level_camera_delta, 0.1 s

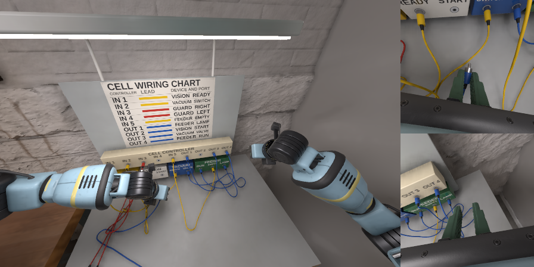R 238 390 417, 0 74 67, 100 1 -1, 21. L -172 553 330, 6 92 39, 99 -1 -14, 13. Base. Head 0 34. Camera 642, 0 56 83, 100 0 0

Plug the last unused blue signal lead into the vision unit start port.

R500500500 L491523541500474500488 B500500500
